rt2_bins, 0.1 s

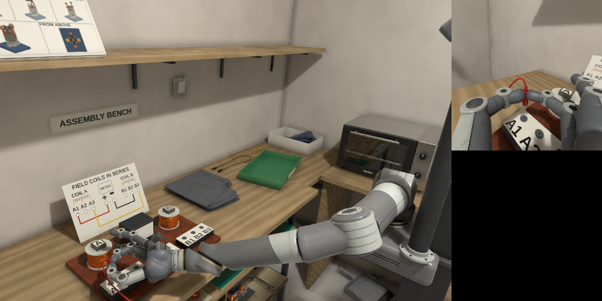R 583 743 114, 73 68 -5, 68 -73 9, 2, tips 0 -16 158, 30 94 176, 0 10 161, -30 95 176. Base. Camera -103 1121 743, 58 -73 -36, -77 -64 5

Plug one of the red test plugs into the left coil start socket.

0 128 128 128 128 128 128 255 128 128 128 128 128 128 128 128 128 128 128 128 128 128 128
